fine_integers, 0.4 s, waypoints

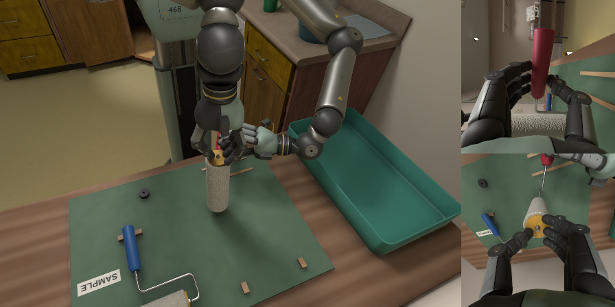R 571 -85 238, 1 -2 -100, 17 99 -1, 16, tips 0 -17 145, 23 15 147, 0 16 147, -23 15 146. L 442 -21 125, -45 -89 -5, 3 4 -100, 21, tips 0 22 144, 23 -17 146, 0 -17 146, -23 -17 146. Base. Camera 949 -224 677, -62 27 -74, 37 93 3
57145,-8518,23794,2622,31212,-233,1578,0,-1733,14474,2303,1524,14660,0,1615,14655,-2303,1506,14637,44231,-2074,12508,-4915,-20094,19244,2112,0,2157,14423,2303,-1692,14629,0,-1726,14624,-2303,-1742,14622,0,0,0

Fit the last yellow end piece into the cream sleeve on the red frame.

57170,-8517,23509,2629,31219,-152,0,0,-483,13943,2303,878,14462,0,860,14447,-2303,774,14424,44405,-1979,12597,-4884,-20090,19231,619,0,-945,12920,2303,9,13971,0,113,13880,-2303,164,13838,17,-10,-3
